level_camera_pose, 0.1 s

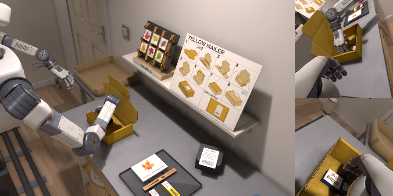R -264 1050 1247, 0 100 0, -59 0 81, 47, tips 15 16 125, 21 78 126, 4 78 126, -13 78 122, -27 80 110. L -504 911 1388, 9 100 -3, -91 9 41, 50, tips 15 -14 124, 21 -79 126, 4 -79 125, -12 -80 122, -27 -82 109. Base. Camera 1899, 0 58 81, 100 1 0
R434763562500600500441500581047t500500500i500500500m500500500r500500500l500500500 L374728597509600497409509541050t500500500i500500500m500500500r500500500l500500500 B500500500

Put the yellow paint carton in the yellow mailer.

R434752561500600500441500581047m500499500 Lm500499501
